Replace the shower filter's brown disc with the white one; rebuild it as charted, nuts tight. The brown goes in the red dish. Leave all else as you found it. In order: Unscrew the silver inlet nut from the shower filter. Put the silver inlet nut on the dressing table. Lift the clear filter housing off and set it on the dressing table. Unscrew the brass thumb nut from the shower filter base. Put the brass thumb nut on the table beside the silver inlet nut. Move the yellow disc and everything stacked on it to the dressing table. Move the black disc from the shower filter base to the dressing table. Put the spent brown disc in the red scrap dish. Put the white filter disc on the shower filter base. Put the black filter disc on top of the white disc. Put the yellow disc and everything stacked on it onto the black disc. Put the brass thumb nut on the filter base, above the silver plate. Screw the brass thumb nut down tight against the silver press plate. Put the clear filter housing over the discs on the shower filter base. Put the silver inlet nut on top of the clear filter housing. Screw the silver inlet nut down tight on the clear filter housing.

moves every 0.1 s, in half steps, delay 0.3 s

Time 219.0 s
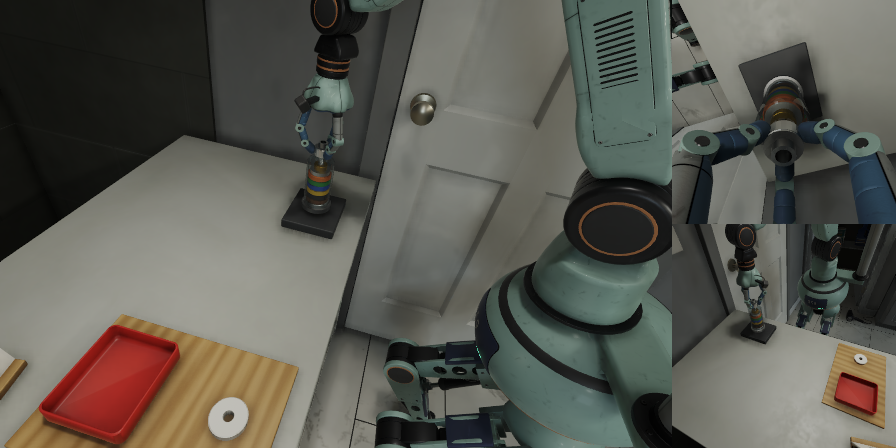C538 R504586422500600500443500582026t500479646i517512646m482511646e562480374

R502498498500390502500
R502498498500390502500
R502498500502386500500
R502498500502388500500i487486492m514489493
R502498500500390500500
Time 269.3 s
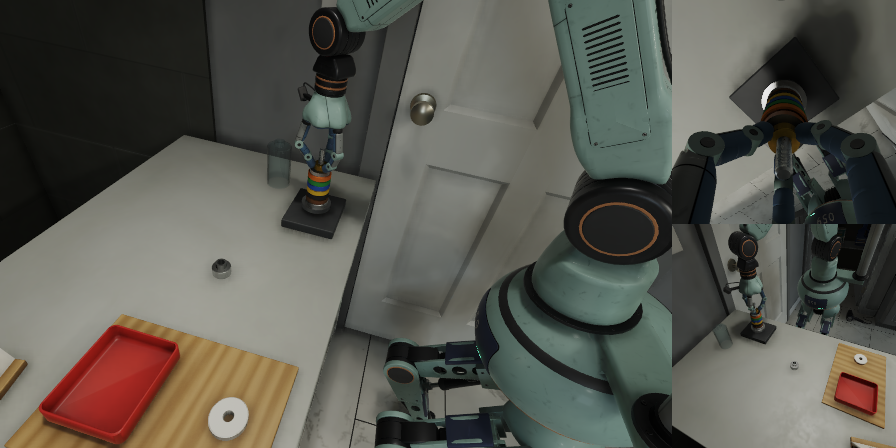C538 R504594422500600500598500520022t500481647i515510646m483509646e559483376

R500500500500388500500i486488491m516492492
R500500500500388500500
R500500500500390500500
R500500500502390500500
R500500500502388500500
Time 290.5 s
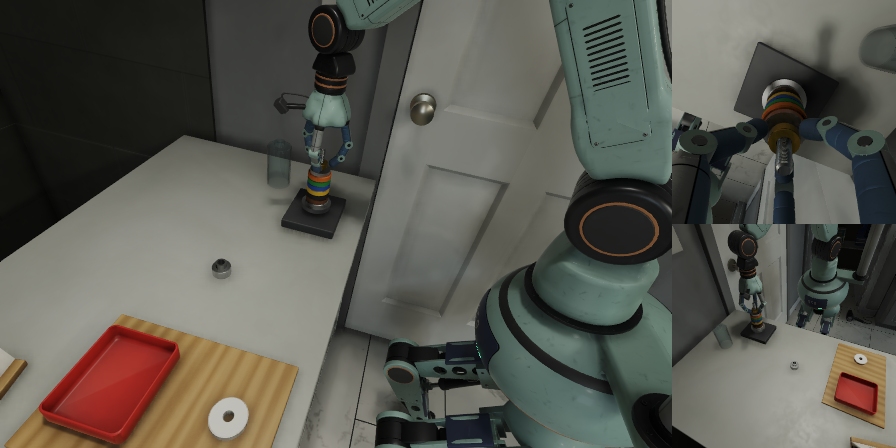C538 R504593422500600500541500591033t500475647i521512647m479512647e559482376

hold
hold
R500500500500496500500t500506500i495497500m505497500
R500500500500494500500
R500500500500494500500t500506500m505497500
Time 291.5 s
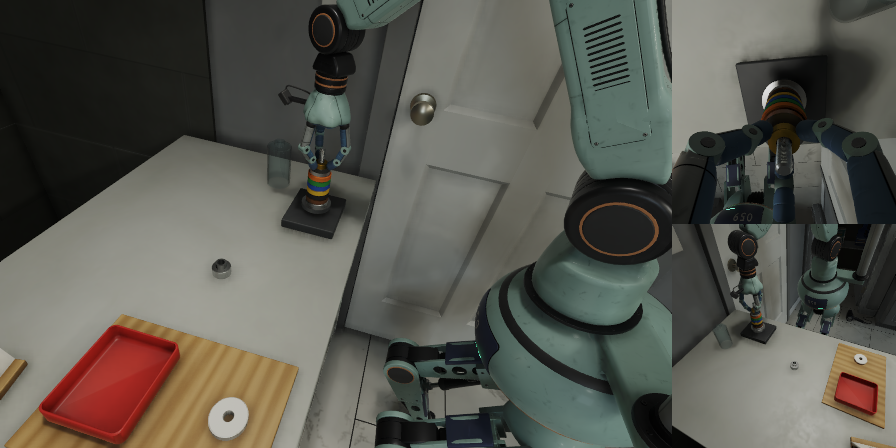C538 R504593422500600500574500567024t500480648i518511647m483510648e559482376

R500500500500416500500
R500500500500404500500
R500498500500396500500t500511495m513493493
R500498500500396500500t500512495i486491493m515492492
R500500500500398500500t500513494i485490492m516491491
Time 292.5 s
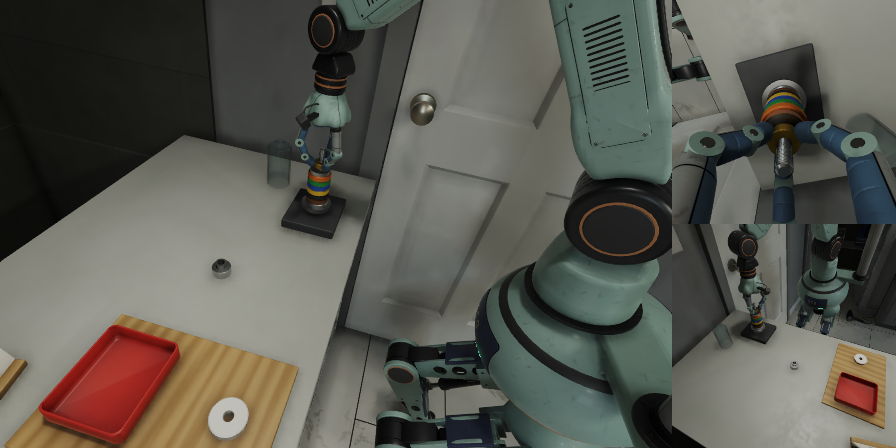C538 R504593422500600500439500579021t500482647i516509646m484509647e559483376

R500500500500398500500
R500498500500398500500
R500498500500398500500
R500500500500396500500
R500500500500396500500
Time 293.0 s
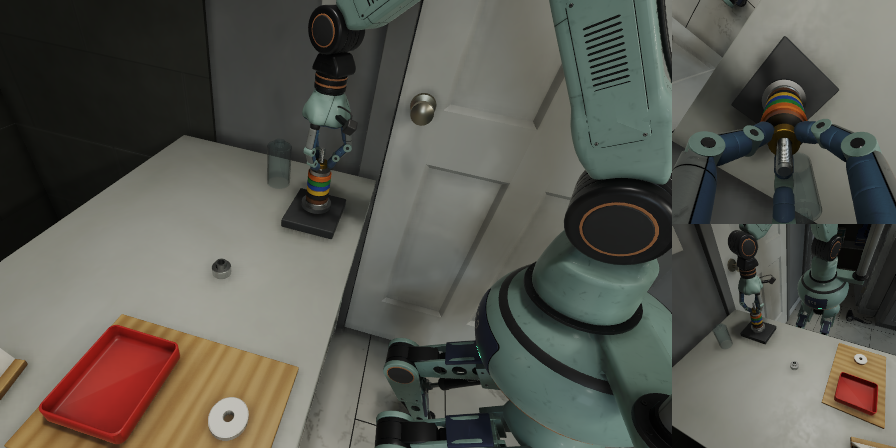C538 R504593422500600500400500495021t500482647i516509646m484509647e559482376

R500498500500396500500
R500498500500396500500
R500500498500398500500
R500500498500398500500
R500498500500396500500
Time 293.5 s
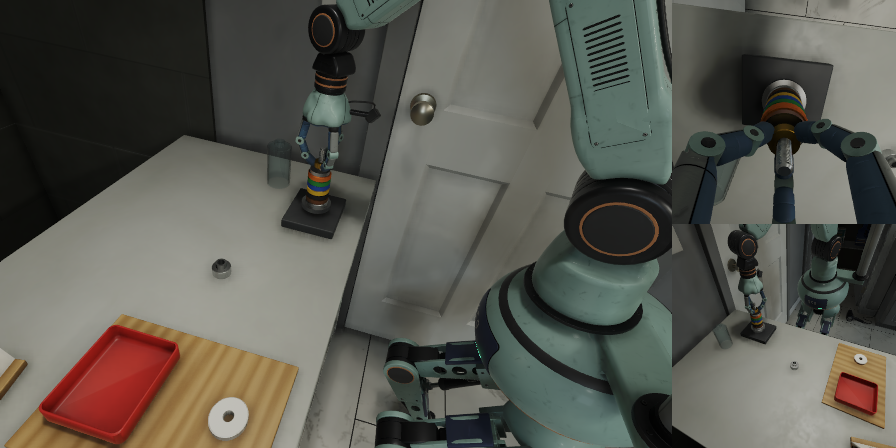C538 R504593422500600500447500415021t500482647i516509646m484509647e559482376

R500498500500398500500
R500500500500404502500
R500498500500438502500
R500494500500476500500
Rt500511494i486493493m514492492
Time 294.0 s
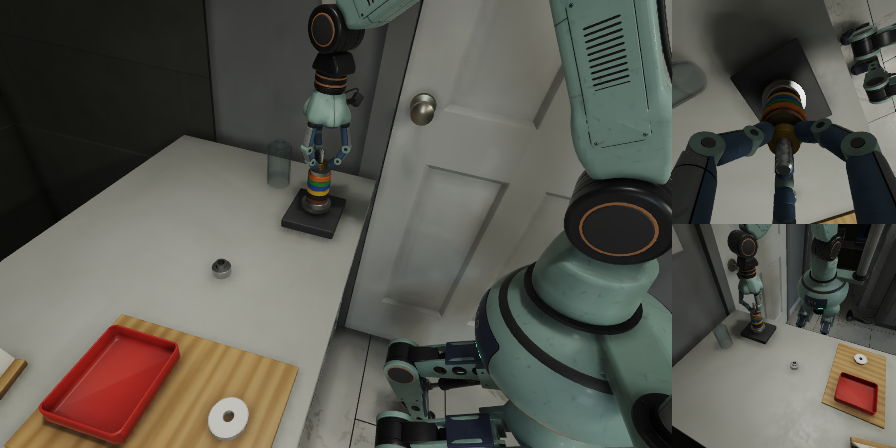C538 R504593422501600500538500408021t500482647i517509646m484509646e559482376

Rt500509496i489494495m512493494
hold
hold
R500484500
R500468500
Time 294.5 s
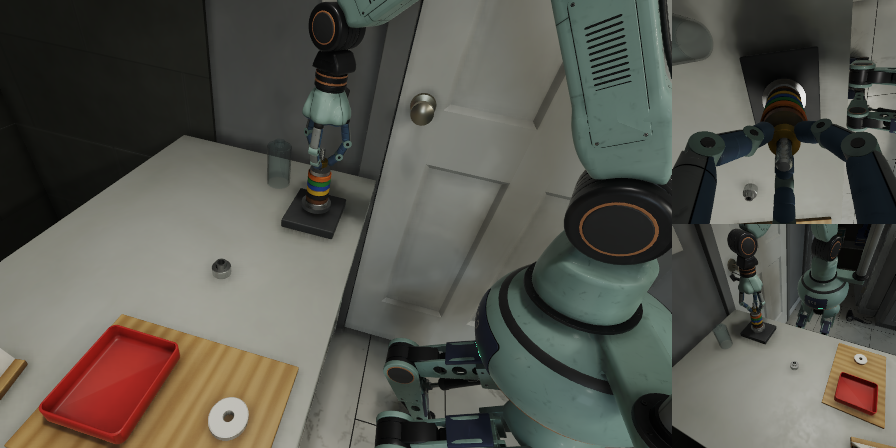C538 R504592422500600500562500422021t500482646i517509646m484510646e559482376

R500458500
R498452498
R486446489
R467444478500502500500
R439460463500508500500t500510496i488494494
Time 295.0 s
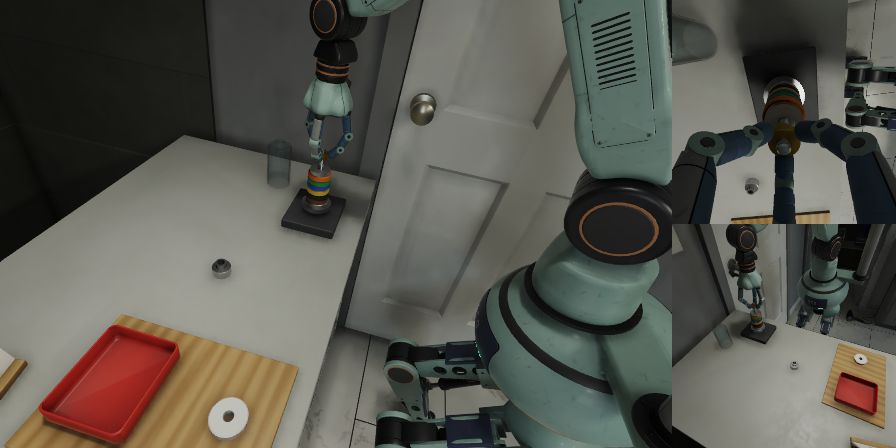C538 R504587422500600500562500422021t500481647i517509647m484510646e561481374

R419482452500514500500
R410498444498524500500i487494494
R408506442498534500500t500512495i486493493m514491492
R412518444500538500500t500513494i484492492m516490491
R416532447500540502500i483491491m517490490
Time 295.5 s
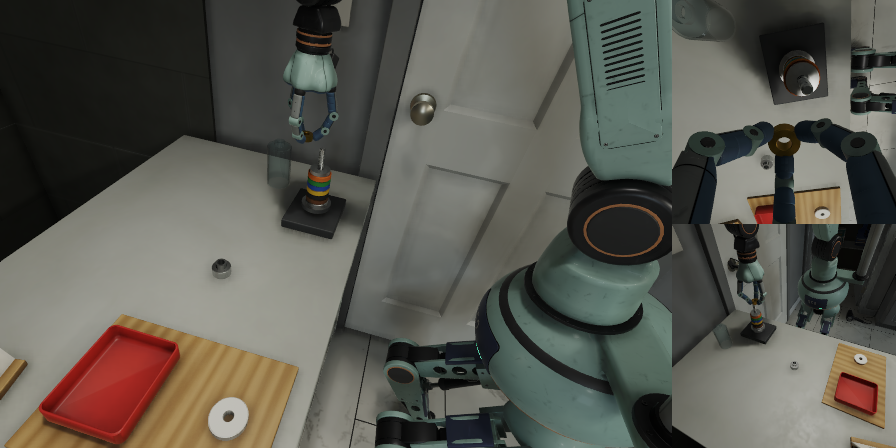C538 R492576414500600500558500418021t500481647i517509647m484510646e560481371

R423548450500540502500t500513494
R428562455500538502500i484491491
R440576461500538502500
R450588469500540502500
R464594476500540500500
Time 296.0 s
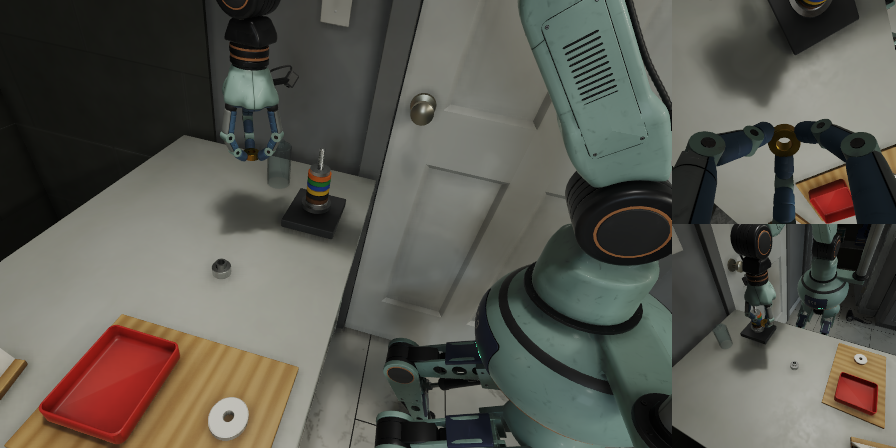C538 R469582400501600500526500404021t500482647i516510646m484509646e545491370

R472600483500540500500
R482602489500538502500
R489600492500534502500
R495584495500526502500
R498564498500514502500
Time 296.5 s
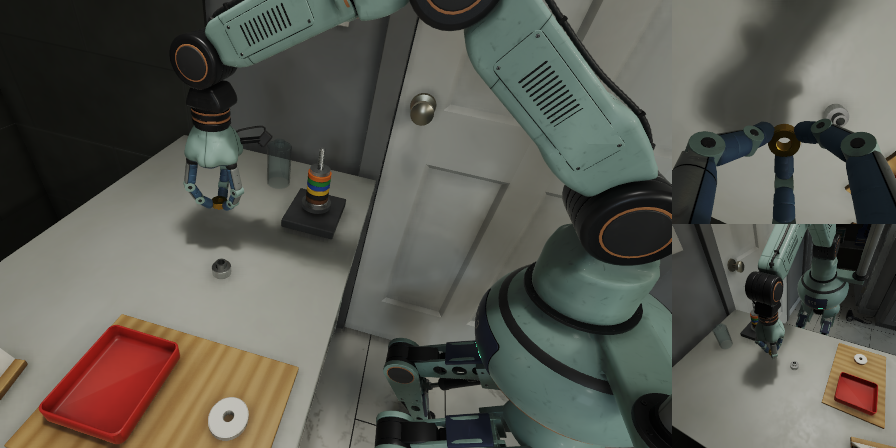C538 R456606392501600500490500401021t500482647i516509646m484509646e531506370

R500542500500506502500
R500524500t500511495i486493493m515492492
R502510500t500509496i489494495m512493494
hold
R500502500
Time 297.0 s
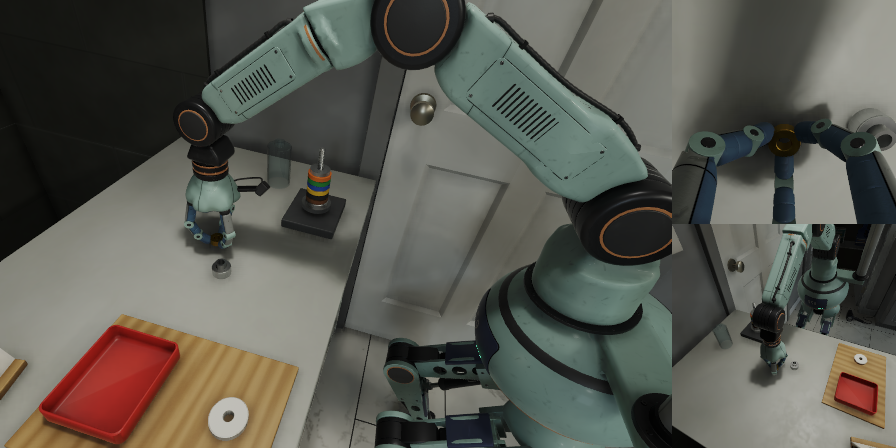C538 R454626391500600500470500405021t500482647i516509646m484509646e524516371

Rt500510495i487493493m514492492
Rt500508496i489494495m512493494
Rt500503499i496498499m504498499
Rt500499500i501501500m499501500
Rt500497500i503502500m497502500
Rt500495500i504503500m496503500
Rt500483500i515509500m485509500
R500498500500502500500t500474499i522513499m478513499
R500486500t500474499i523513499m477513499
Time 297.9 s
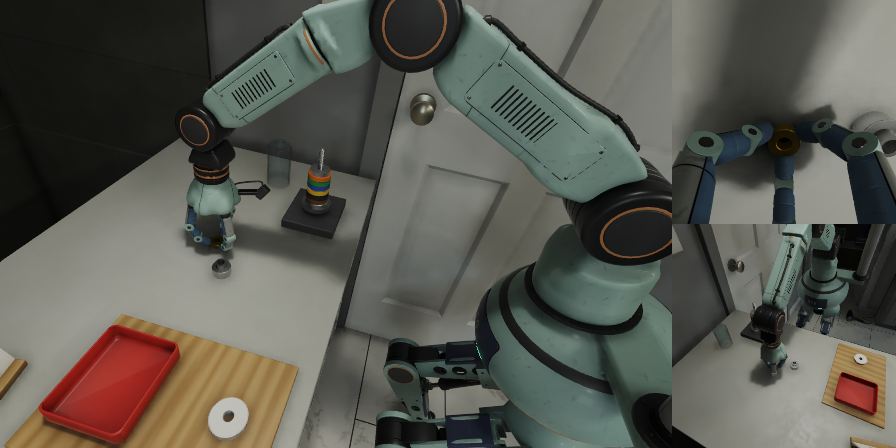C538 R454627391500600500470500405025t500480646i518510647m482510647e524517371

R500466500500502500500t500489499i513507499m489506499
R502438502500506500500t500502500i501500500m499500500
R504418503500510498500t500506501i495497501m504497501
R507402505500512498500t500505501m504497501
R513398508500512500500
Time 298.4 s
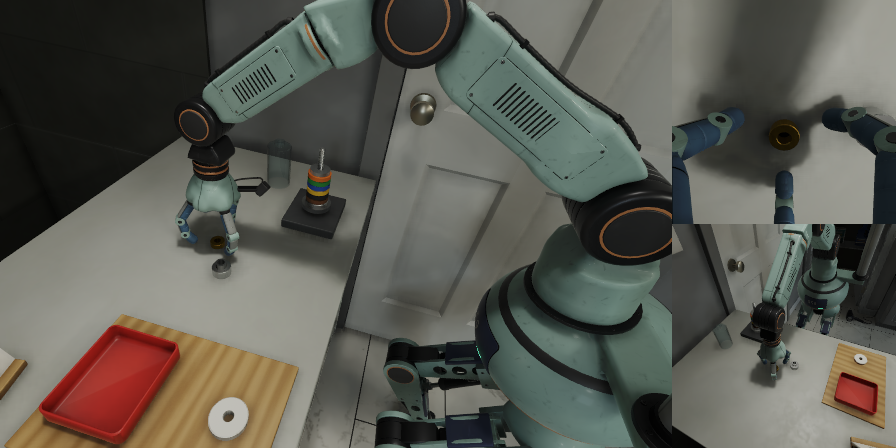C538 R454624391499600500469500405078t500452646i541524646m460524646e525515371

R522400514500514500500
R531402520500514500500m501500500
R540408527500514498500
R551420533498514498500
R564434541498514500500
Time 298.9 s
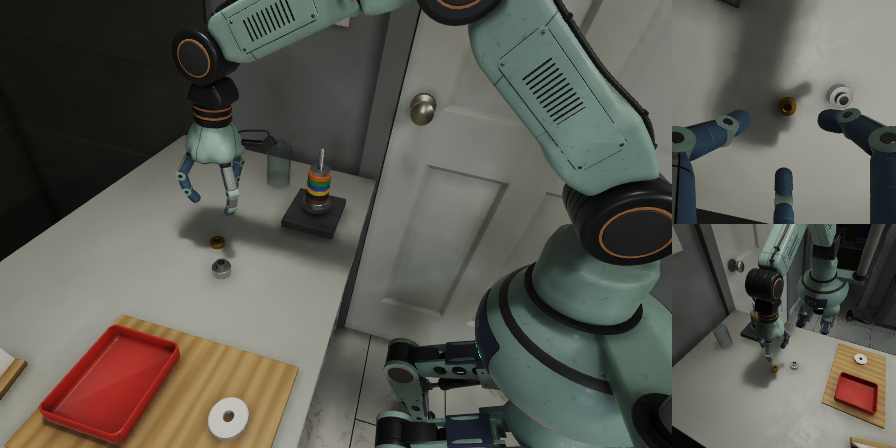C538 R458599392499600500459500409067t500459647i536521647m464520647e534501370

R573444547500514500500
R581458550500514498500
R584474553500514498500
R586488555500512498500
R588496558500512498500
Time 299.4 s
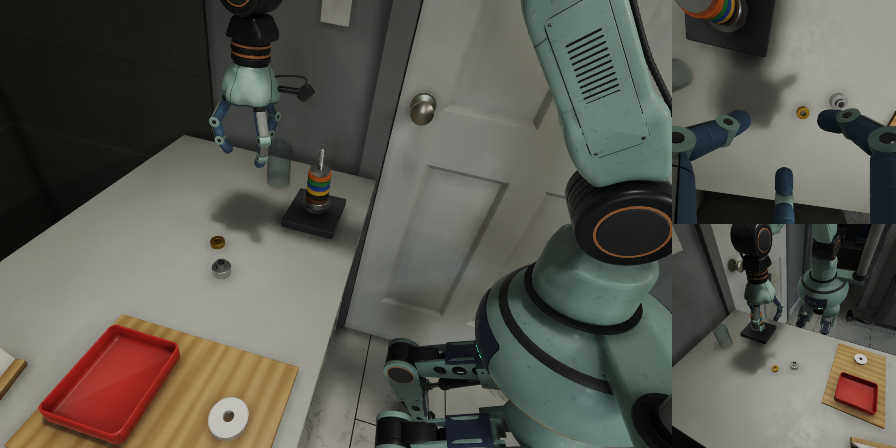C538 R473578402499600500447499415066t500459647i536521647m464521647e549488370

R588510556500514498500
R581528550500514498500
R553560533500514498500
R526588517500514500500
R507602505500514500500
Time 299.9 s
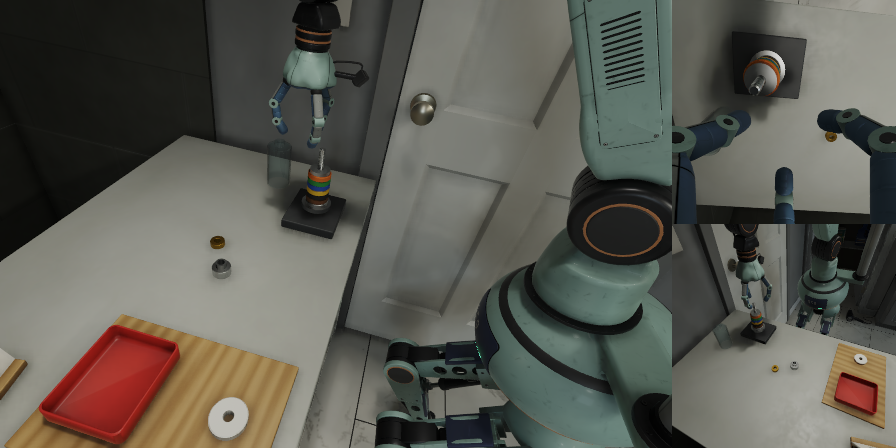C538 R496575417500600500437500423066t500459647i536521647m464521647e562479371

R502598500502514498500
R500584498502514498500
R500564498500510500500
R498544500500508502500
R500528500
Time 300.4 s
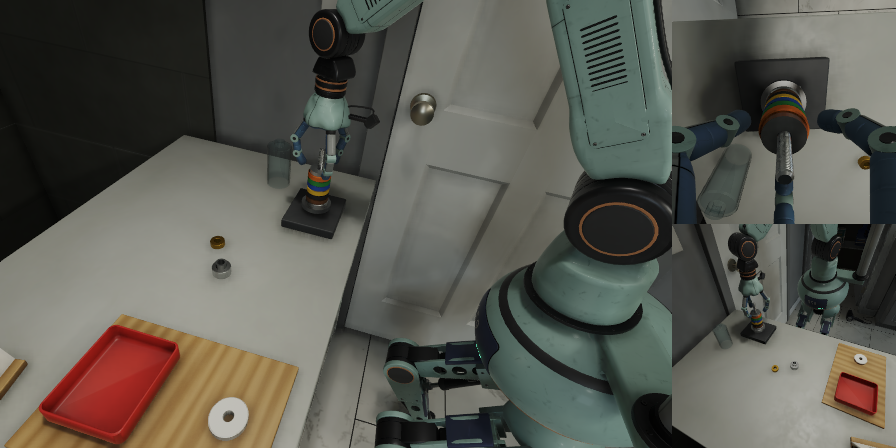C538 R504597422500600500427500432066t500459647i536521647m464521647e557484377

hold
R500504500
hold
hold
Rt500505500i496498500m505497500
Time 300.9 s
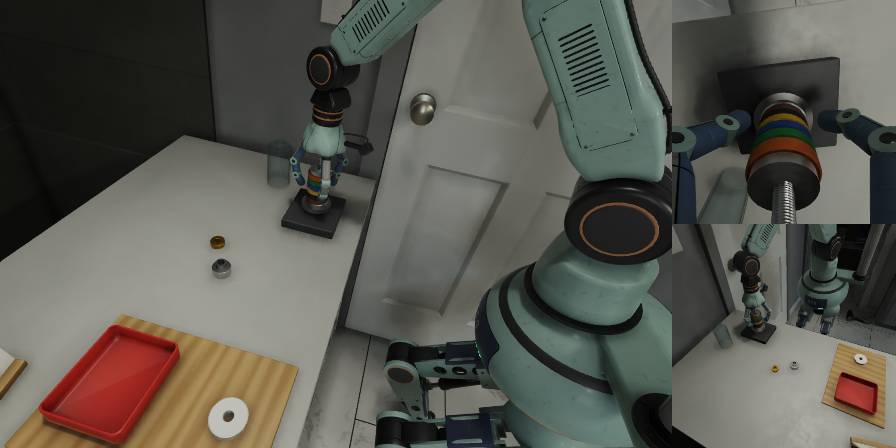C538 R504608422500600500423500436066t500459647i536521647m464521647e553488380

R500500500
Rt500505500i496498500
Rt500505500i496497500m505497500
Rt500505500i496497500m505497500
Rt500505500i496497500m505497500
Rt500505500i496498500m505497500
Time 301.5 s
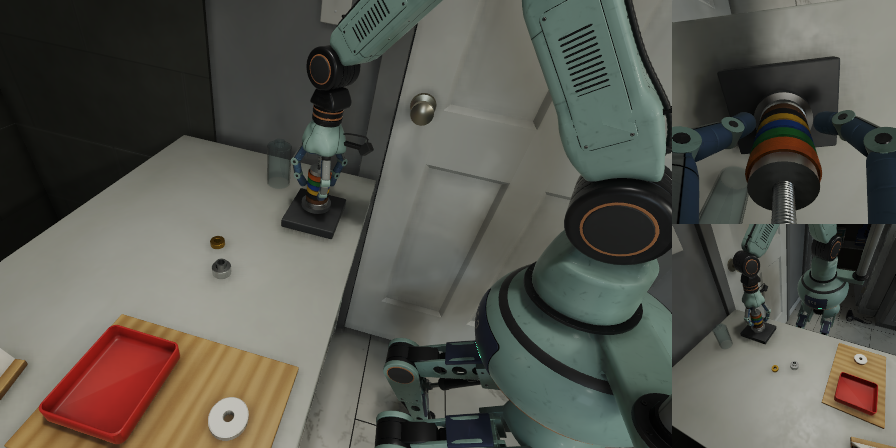C538 R504608422500600500423500436057t500464647i532519647m469518647e553488380

Rt500501500i495498500m500500499
Ri495498500
Rt500501500i499500500m502499500
Rt500506498i495497498m508495498
Rt500510497i490494496m513492496
Rt500513496i486492494m516490494
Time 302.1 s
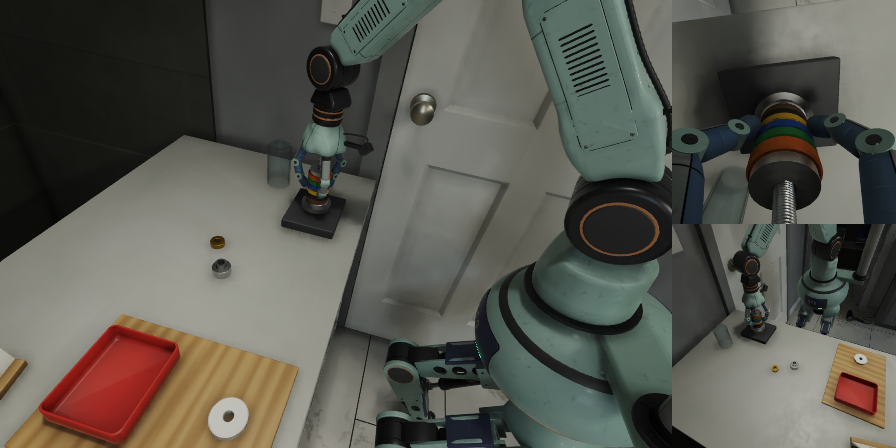C538 R504608422500600500423500436046t500469647i526515647m473516647e553488380

Rm515491494
hold
Rm515492494
Ri487492495
R500498500
R500490500
R500478500
R500464500
R500454500
R500448500
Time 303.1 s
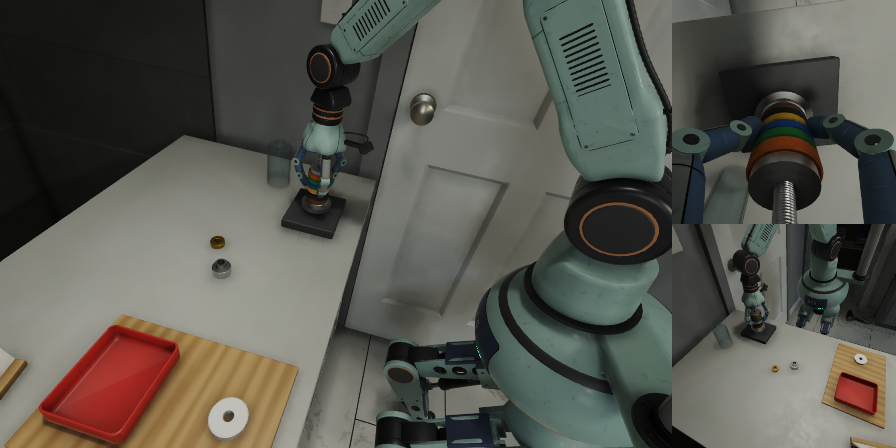C538 R504607422500600500423500436043t500471646i525515646m474515647e553488380

R500448500
R498450500
R498452500
R500452500
R500450500
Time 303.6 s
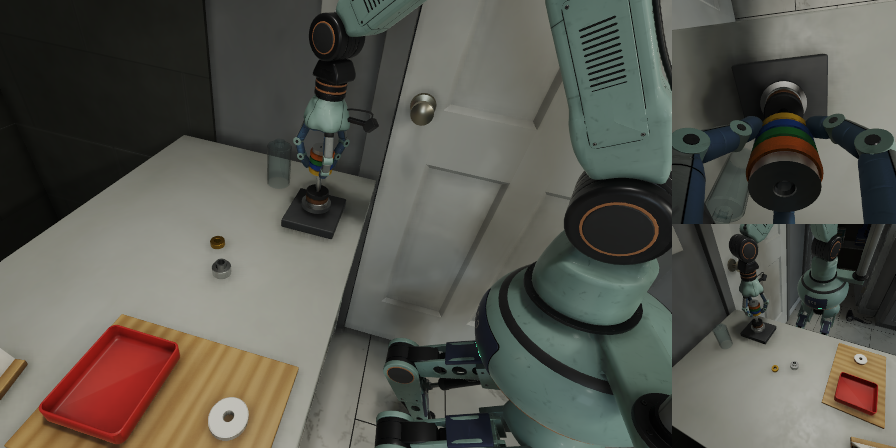C538 R504595422500600500423500436043t500471646i525515646m474515647e558483377

R498448498
R495448493
R482456473
R470468448
R463482433
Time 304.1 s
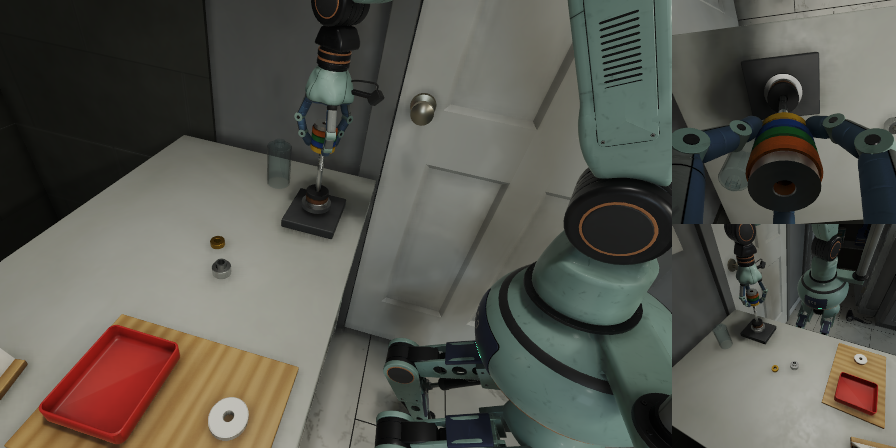C538 R503581421500600500423500436043t500471647i526514646m474515646e563479373

R461498430
R461518430
R462532435
R467546442
R472558451
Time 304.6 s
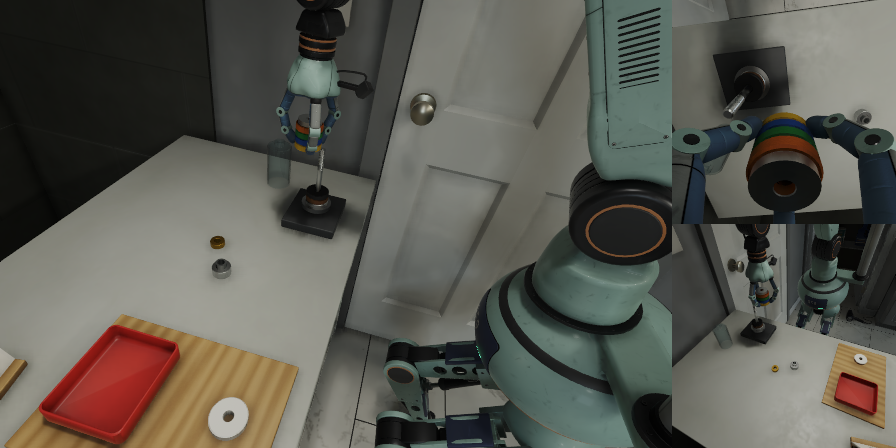C538 R495576406500600500423500436043t500471647i526514646m474515646e564478368

R478570460500500500500
R483574469
R488578476
R491578480
R492580486
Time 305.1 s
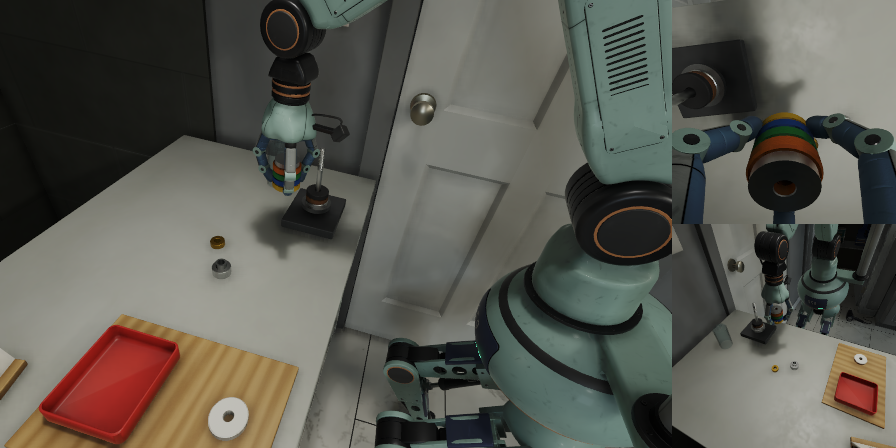C538 R487592393501600501423501436043t500471647i526515646m474515646e556482366

R495582491
R497580493
R499574496
R500560498
R500546500
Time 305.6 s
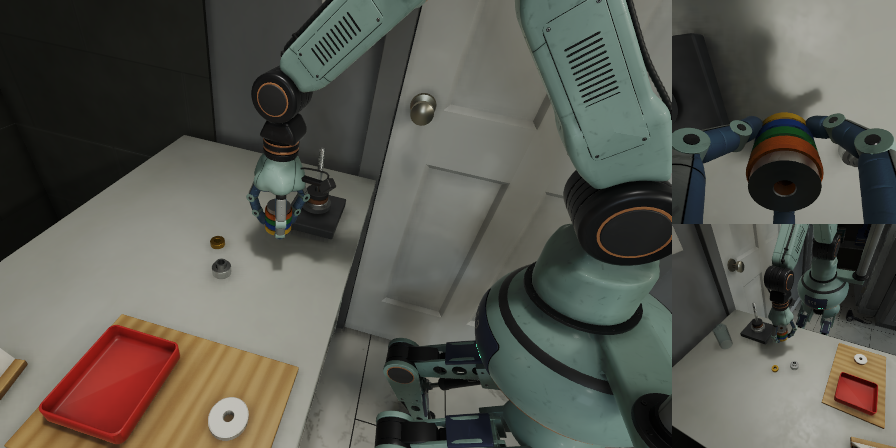C538 R485614389501600500423501436043t500471647i526515646m474515646e545490368

R500530500
R500520500
hold
hold
hold
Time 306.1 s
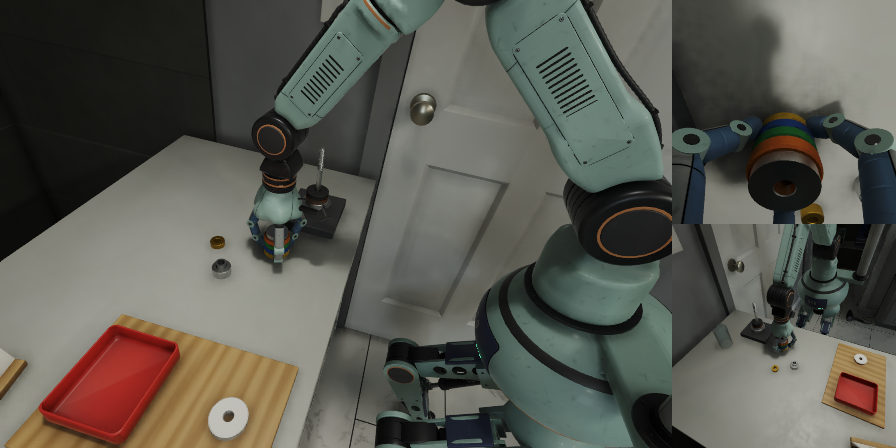C538 R485627388500600500423500436043t500471647i526515646m474515646e537498370

R500502500t500509497i490494496m510494497
Rt500503499i496498499m504498499
R500502500500502500500t500499500i501501500m499501500
Rt500497500i503502500m497502500
Rt500495500i504503500m496502500
R500498500t500486500i512507500m488507500
R500484500t500484500i513508500m486508500
R500464500t500491500i509505500m491505500
